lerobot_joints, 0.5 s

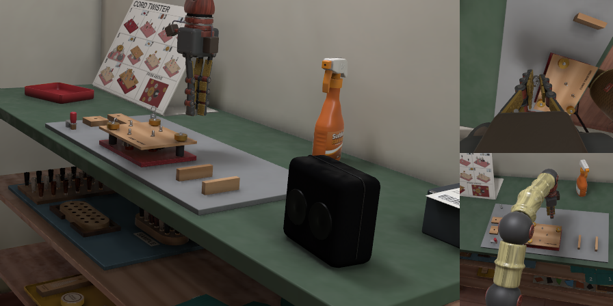R joints -4 23 22 72 0 63 66, 698 44 122, 0 -1 -100, -88 -47 0, 14. Torso joints 294. Base. Camera 68 -1362 435, 44 86 -26, 89 -44 7
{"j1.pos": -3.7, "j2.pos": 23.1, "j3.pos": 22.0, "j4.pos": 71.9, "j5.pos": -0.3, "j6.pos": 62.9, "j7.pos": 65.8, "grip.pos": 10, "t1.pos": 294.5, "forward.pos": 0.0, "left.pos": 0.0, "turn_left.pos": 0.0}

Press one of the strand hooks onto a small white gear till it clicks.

{"j1.pos": -7.4, "j2.pos": 14.9, "j3.pos": 25.9, "j4.pos": 82.0, "j5.pos": 0.0, "j6.pos": 57.6, "j7.pos": 35.0, "grip.pos": 0, "t1.pos": 294.5, "forward.pos": 0.2, "left.pos": 0.0, "turn_left.pos": 0.0}
